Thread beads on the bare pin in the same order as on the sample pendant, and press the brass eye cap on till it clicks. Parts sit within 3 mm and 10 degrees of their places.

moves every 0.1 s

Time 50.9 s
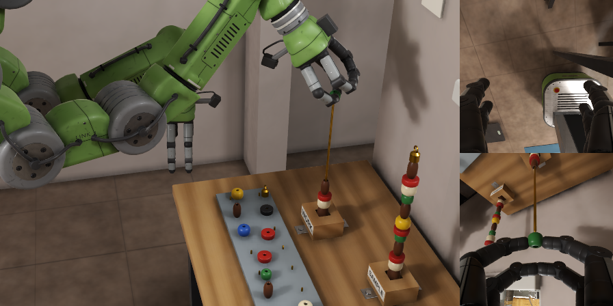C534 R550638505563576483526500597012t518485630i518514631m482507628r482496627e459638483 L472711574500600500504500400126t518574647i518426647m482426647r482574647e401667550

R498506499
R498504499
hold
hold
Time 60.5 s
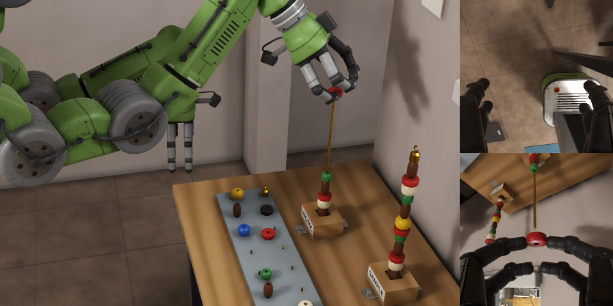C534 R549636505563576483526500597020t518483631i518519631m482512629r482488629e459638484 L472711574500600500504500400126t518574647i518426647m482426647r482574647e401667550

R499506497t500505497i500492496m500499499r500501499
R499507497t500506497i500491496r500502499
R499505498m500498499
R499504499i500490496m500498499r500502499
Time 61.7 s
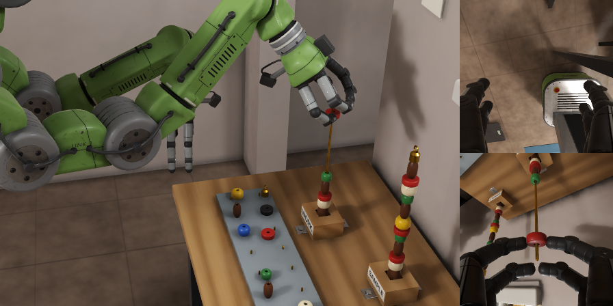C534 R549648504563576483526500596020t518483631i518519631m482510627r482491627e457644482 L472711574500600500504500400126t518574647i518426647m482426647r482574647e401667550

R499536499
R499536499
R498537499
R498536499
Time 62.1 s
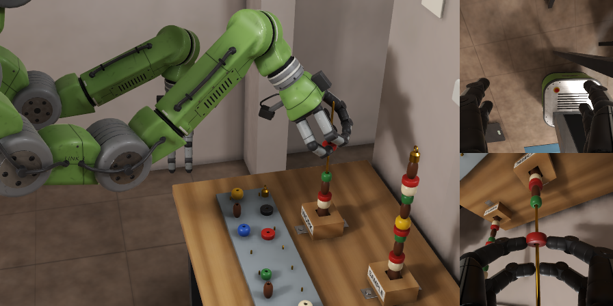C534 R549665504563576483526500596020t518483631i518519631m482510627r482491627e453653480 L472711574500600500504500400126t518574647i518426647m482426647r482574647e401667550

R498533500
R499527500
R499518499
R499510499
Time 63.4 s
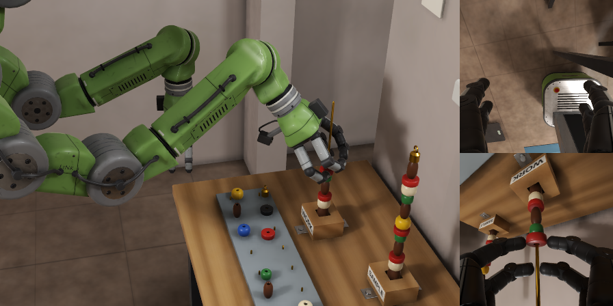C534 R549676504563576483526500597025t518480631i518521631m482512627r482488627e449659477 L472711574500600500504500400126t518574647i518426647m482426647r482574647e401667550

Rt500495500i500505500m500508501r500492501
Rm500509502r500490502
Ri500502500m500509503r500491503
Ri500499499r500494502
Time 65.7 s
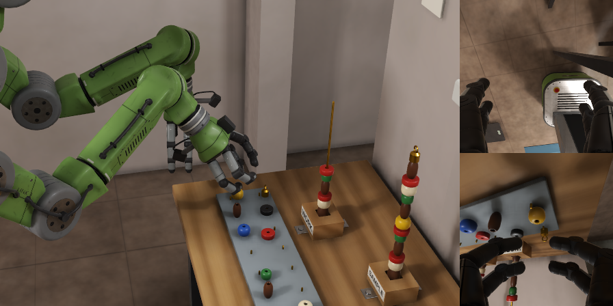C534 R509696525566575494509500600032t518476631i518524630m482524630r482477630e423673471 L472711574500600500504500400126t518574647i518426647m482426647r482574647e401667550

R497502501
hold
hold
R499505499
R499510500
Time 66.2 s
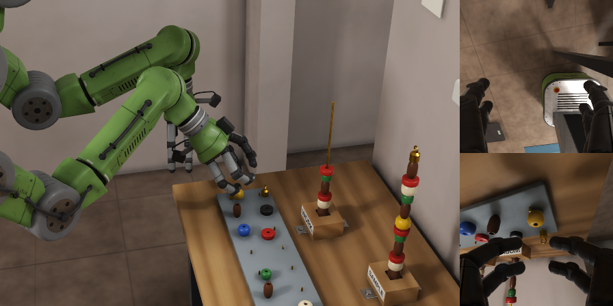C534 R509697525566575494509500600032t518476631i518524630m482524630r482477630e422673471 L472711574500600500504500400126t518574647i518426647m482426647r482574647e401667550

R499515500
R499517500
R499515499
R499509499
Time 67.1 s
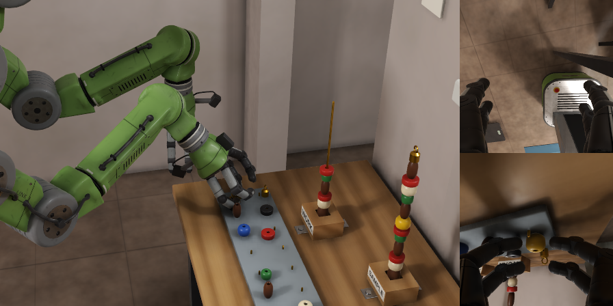C534 R509705525565575494509500600032t518476631i518524630m482524630r482477630e421675470 L472711574500600500504500400126t518574647i518426647m482426647r482574647e401667550

Rt500512499i500489500m500489500r500511500
Rt500502499i500497499m500497499r500502499
Rt500504497i500492496m500492496r500508496
Rt500508494i500486491m500488492r500512492
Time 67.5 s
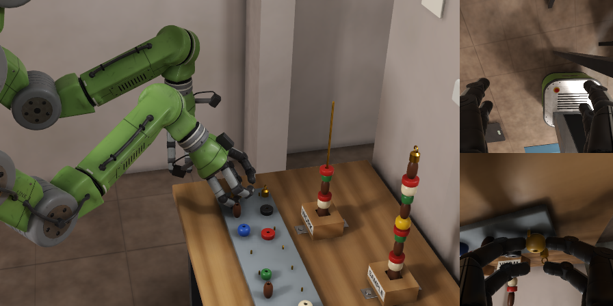C534 R509705525565575494509500600019t518482629i518517629m482515628r482485628e421675470 L472711574500600500504500400126t518574647i518426647m482426647r482574647e401667550

Rt500512494i500483491m500484491r500516491
R499495499m500489495r500511495
R499489499t500514494i500481492m500492498r500508498
R502479498
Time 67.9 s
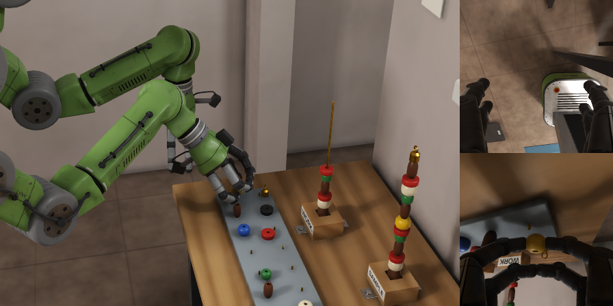C534 R509702525565575494509500600017t518483630i518517629m482507625r482494625e421675470 L472711574500600500504500400126t518574647i518426647m482426647r482574647e401667550

R505468496500501500500t500515493i500481491m500491496r500509496
R510459493500502500500t500514492m500492495r500508495
R515456490500503501500t500512493i500482491m500494496r500506496
R519455488500504501500t500510494i500484493m500496498r500504498
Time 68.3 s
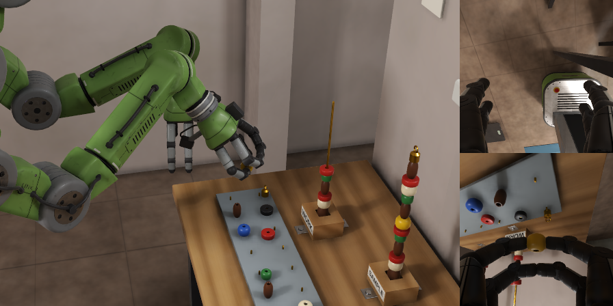C534 R514684522565576492512500599017t518484631i518517630m482507626r482494626e426671474 L472711574500600500504500400126t518574647i518426647m482426647r482574647e401667550

R520455487500504500500i500486494m500497499r500503499
R519455487500504499500t500509495i500487494m500498499r500502499
R519455487500504500500t500508495i500487494m500499499r500501499
R519454487500504500500t500508496i500488495
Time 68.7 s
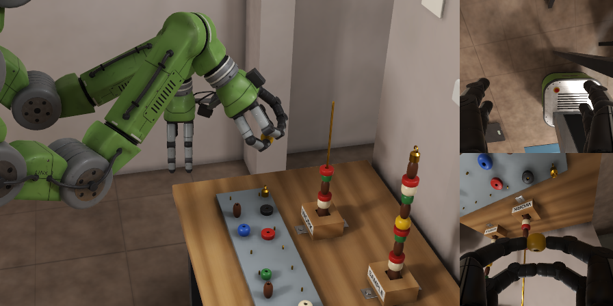C534 R523665517564576489517500598018t518484631i518517631m482507626r482493626e435662479 L472711574500600500504500400126t518574647i518426647m482426647r482574647e401667550

R519455487500504500500t500507496i500489495m500500499r500499500
R519455487499504500500m500500501
R519455487499504500500m500499500
R521457487500504499500t500508496r500501500
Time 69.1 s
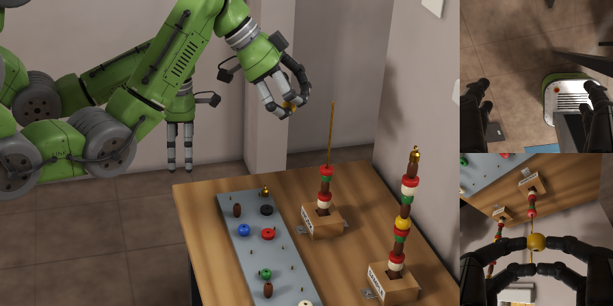C534 R532645511563576484523500597018t518483631i518518631m482507627r482492626e446650484 L472711574500600500504500400126t518574647i518426647m482426647r482574647e401667550

R523463486500503499500
R526472487500502500500
R529484488
R527494490
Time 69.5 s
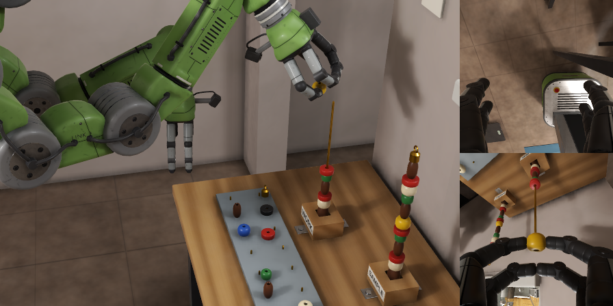C534 R544636506563576482526501597018t518483631i518518631m482507627r482493627e456640485 L472711574500600500504500400126t518574647i518426647m482426647r482574647e401667550

R521499492
R513501495
hold
hold
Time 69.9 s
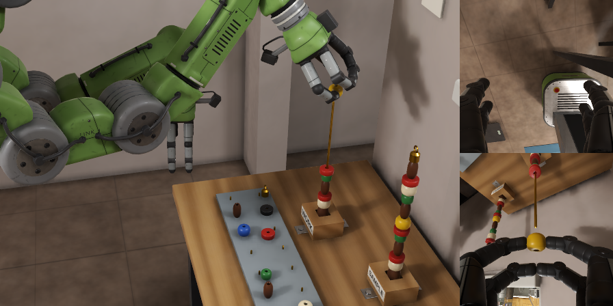C534 R549636505563576483526501597018t518483631i518518631m482507627r482493627e460638484 L472711574500600500504500400126t518574647i518426647m482426647r482574647e401667550

hold
Rm500500499
R499502499
R499506499
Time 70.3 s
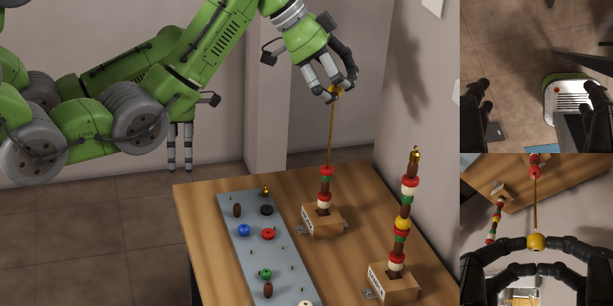C534 R549637505563576483526500597018t518483631i518518631m482507626r482493627e460639484 L472711574500600500504500400126t518574647i518426647m482426647r482574647e401667550

R499508498
R499508498
R499505499
hold
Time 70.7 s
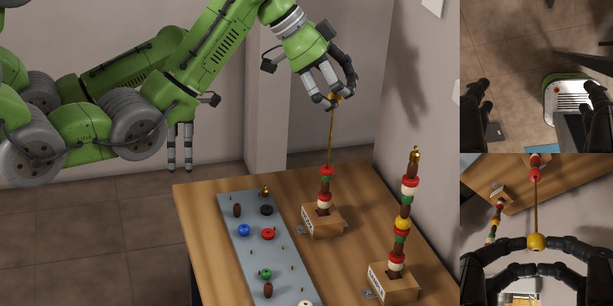C534 R549640504563576483526500597018t518483631i518518631m482507626r482493626e459641484 L472711574500600500504500400126t518574647i518426647m482426647r482574647e401667550

hold
hold
R499508499
R499518499
R499529499e490515494 Le501501500
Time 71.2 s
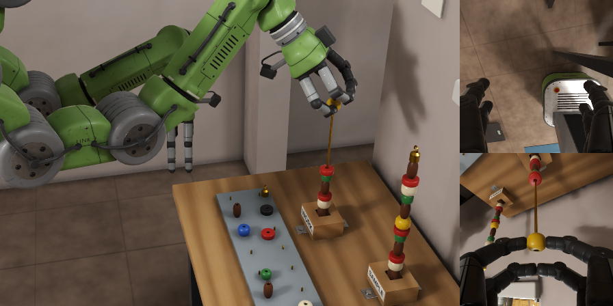C534 R549644504563576483526501597018t518483631i518518631m482507626r482493626e458644483 L472711574500600500504500400126t518574647i518426647m482426647r482574647e401667550

R498537499
R498542499
R499542499
R499539499
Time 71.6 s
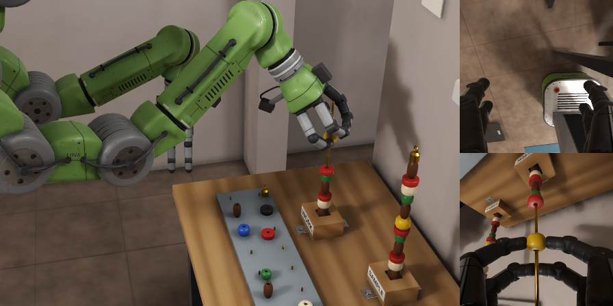C534 R549661504563576483526501597018t518483631i518518631m482507626r482493626e453653480 L472711574500600500504500400126t518574647i518426647m482426647r482574647e401667550

R499534499
R499523499
R498513499
R498505499
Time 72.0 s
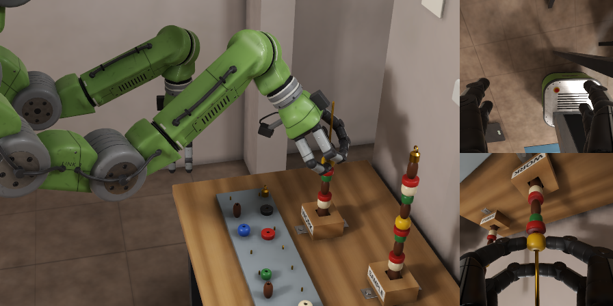C534 R549672504563576483526500597018t518483631i518518631m482507626r482493626e450658478 L472711574500600500504500400126t518574647i518426647m482426647r482574647e401667550

hold
hold
Rt500504498i500494498
Rt500500501i500499500
Rt500499500i500501500m500501500r500499500
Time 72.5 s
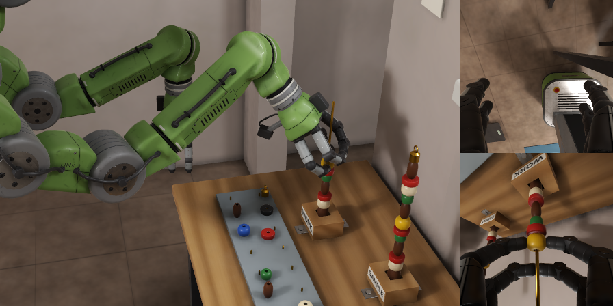C534 R549673504563576483526500597019t518483631i518518631m482507626r482493626e450658478 L472711574500600500504500400126t518574647i518426647m482426647r482574647e401667550

Rt500498499m500502500r500498500
Rt500498499i500502499m500503500r500497500
Rt500497499i500502499m500503500r500496500
Rt500494500i500507500m500510502r500489502
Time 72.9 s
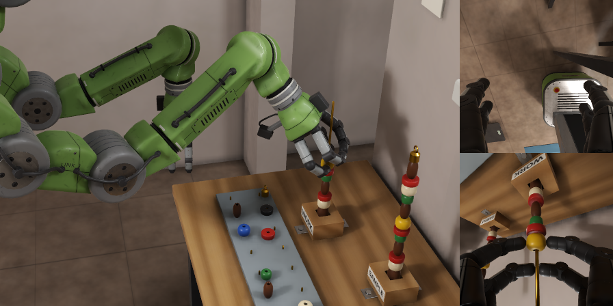C534 R549673504563576483526500597024t518480631i518520631m482510626r482490626e450658478 L472711574500600500504500400126t518574647i518426647m482426647r482574647e401667550

Rt500496500i500505500m500511503r500489503
Rt500499500i500502500m500510503r500491503
Ri500499500m500506503r500495502
Rr500497501
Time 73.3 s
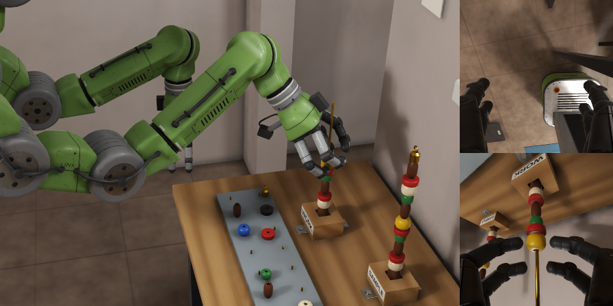C534 R549673504563576483526500597031t518477631i518524631m482521630r482479630e450658478 L472711574500600500504500400126t518574647i518426647m482426647r482574647e401667550

Rr500498501
Ri500499500
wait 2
R492500501
R482500504
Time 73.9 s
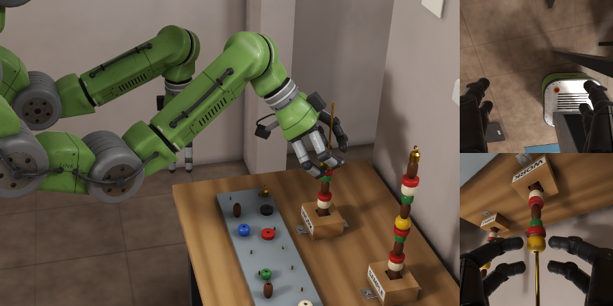C534 R547673505563576483526500597030t518477631i518523631m482522631r482477631e449658478 L472711574500600500504500400126t518574647i518426647m482426647r482574647e401667550

R469500505500501500500
R461502502500502500500
R465509486500504500500
R473515468500507500500
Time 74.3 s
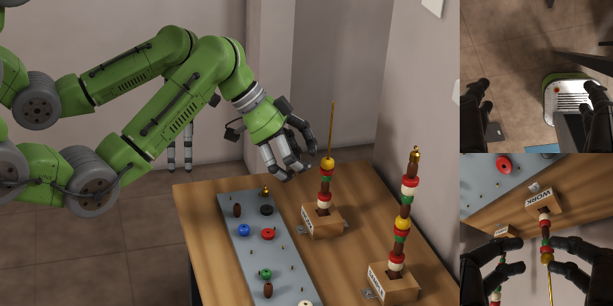C534 R532676502563575481529500596030t518477631i518523631m482522631r482477631e439664475 L471711574500600500504500400126t518574647i518426647m482426647r482574647e401667550

R482519456500509500500
R487520452500509500500
R489520451499509501500
R488519452499510501500
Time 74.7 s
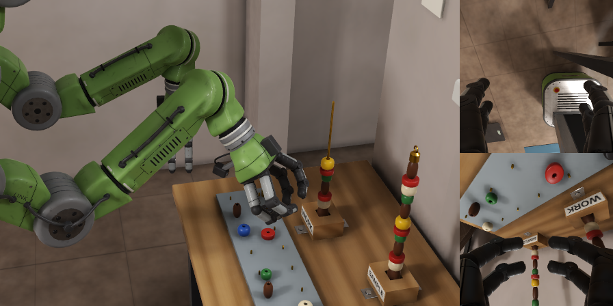C534 R527684481559576473542500591030t518477631i518523631m482522631r482477631e430670465 L472711574500600500504500400126t518574647i518426647m482426647r482574647e401667550

R488519453500510500500
R488520453500509500500
R489519455499508500500
R490517459499508500500
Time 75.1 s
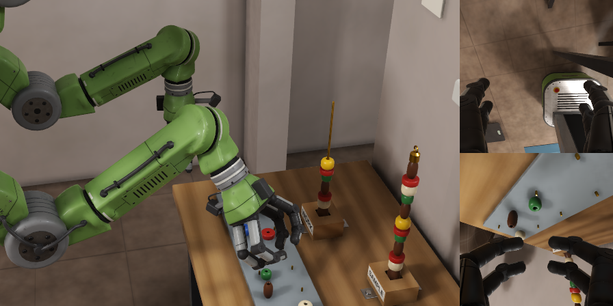C534 R522693461555576466553500585030t518477631i518523631m482522631r482477631e422675457 L472711574500600500504500400126t518574647i518426647m482426647r482574647e401667550

R492513468500506500500
R494508479500504499500
R496504490
R499500497499501500500
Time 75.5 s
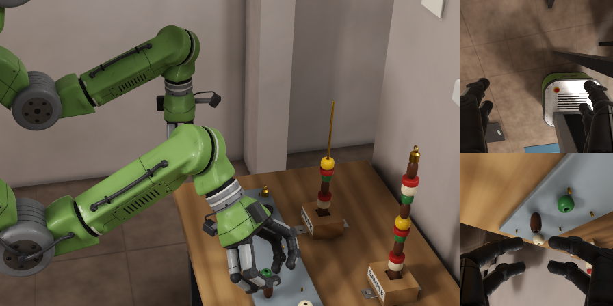C534 R520696453554576463557500582030t518477631i518523631m482522631r482477631e418676455 L472711574500600500504500400126t518574647i518426647m482426647r482574647e401667550

R500499500
hold
hold
hold
R499508499t500502499i500498499m500498499r500502499
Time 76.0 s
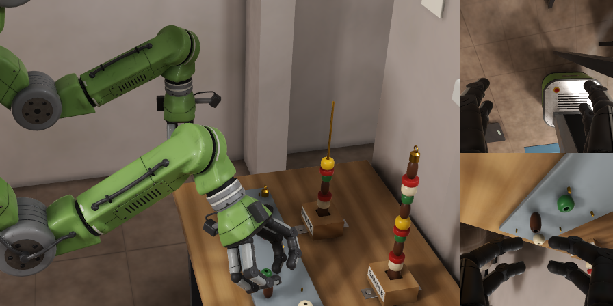C534 R520696453554575462557500582030t518477631i518523631m482522631r482477631e418676455 L472711574500600500504500400126t518574647i518426647m482426647r482574647e401667550

R499516499t500506497i500491496m500491496r500509496
R500518500t500501499i500498499m500498499r500502499
R500515500t500505498i500492497m500492497r500508497
R499509500t500499502i500502502m500503502r500498502
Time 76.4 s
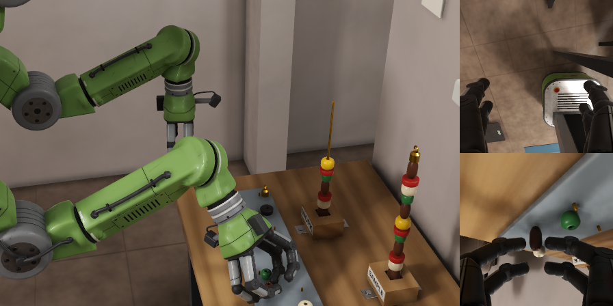C534 R521703453554575462557500582020t518481629i518518629m482517628r482483628e416677454 L472711574500600500504500400126t518574647i518426647m482426647r482574647e401667550

Rt500501501i500497500m500497500r500503500
Rt500498502i500504503m500504503r500496503
hold
Rt500503500i500499501m500499501r500501501
Rt500506500i500495500m500495500r500505500
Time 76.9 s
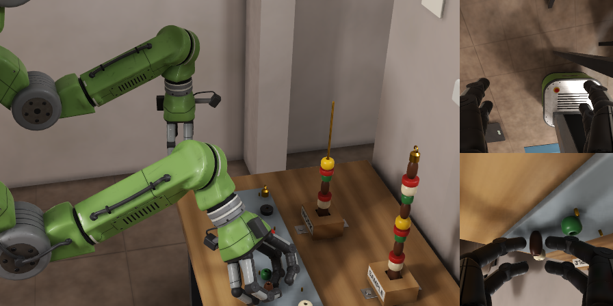C534 R520704453554575462557500582021t518481630i518519631m482518631r482482631e416678454 L472711574500600500504500400126t518574647i518426647m482426647r482574647e401667550

Rt500506500
Rt500504500i500495500m500495500r500505500
Rt500498500i500500499m500495500r500505500
Rm500495500r500505500
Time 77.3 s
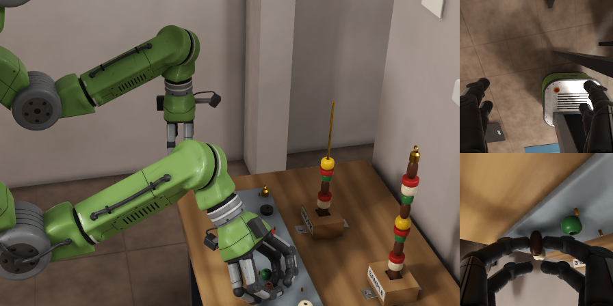C534 R520704453554575462557500582013t518485631i518515631m482512631r482488631e416678454 L472711574500600500504500400126t518574647i518426647m482426647r482574647e401667550

Rm500495500r500505500
Rm500495500r500505500
Ri500500501m500495500r500505500
Rt500507497i500493497m500494496r500506496
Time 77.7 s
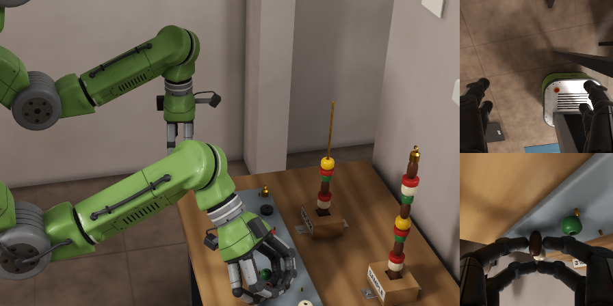C534 R520704453554575462557500582015t518484631i518515630m482507631r482493631e416678454 L472711574500600500504500400126t518574647i518426647m482426647r482574647e401667550

Rt500504500i500498501m500497500r500502500
Rt500502500i500499500m500498499r500502499
Rt500505497i500491495m500490494r500510494
Rt500510493i500483489m500483488r500517488
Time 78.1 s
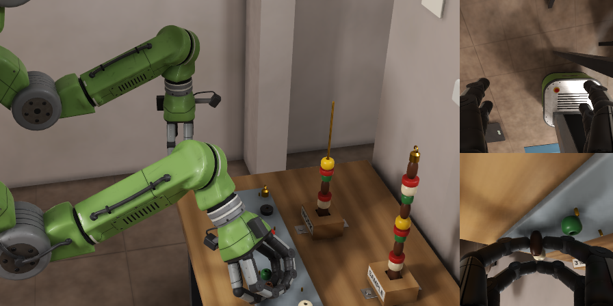C534 R520704453554575462557500582012t518486630i518514630m482506631r482494631e416678454 L472711574500600500504500400126t518574647i518426647m482426647r482574647e401667550

R499498500t500513492i500480487m500480485r500520485
R499493500i500482489
R499485501i500481489r500520486
R501474506500499500500
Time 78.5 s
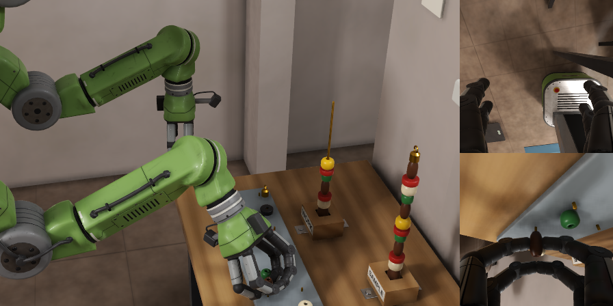C534 R520701453554575462557500582009t518487629i518513629m482506630r482494630e417677454 L472711574500600500504500400126t518574647i518426647m482426647r482574647e401667550

R504466513500498500500
R507462522500496500500
R508462529500495500500
R509462531500494500500
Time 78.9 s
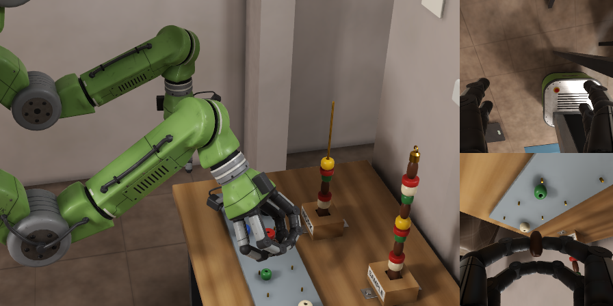C534 R523685462556575465553500585009t518487629i518513630m482506630r482494630e424673458 L472711574500600500504500400126t518574647i518426647m482426647r482574647e401667550

R510462532500494500500
R509462532500494501500
R509462532501494501500
R509462532501494500500
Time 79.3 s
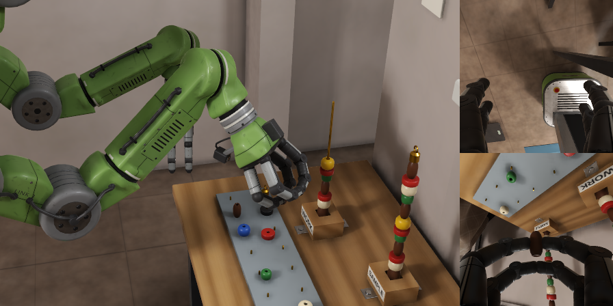C534 R527669477558576471545500589009t518487629i518513630m482506630r482494630e435665466 L472711574500600500504500400126t518574647i518426647m482426647r482574647e401667550

R509462531500494500500
R509462531500494500500
R509461532501493500500
R509462532501493500500
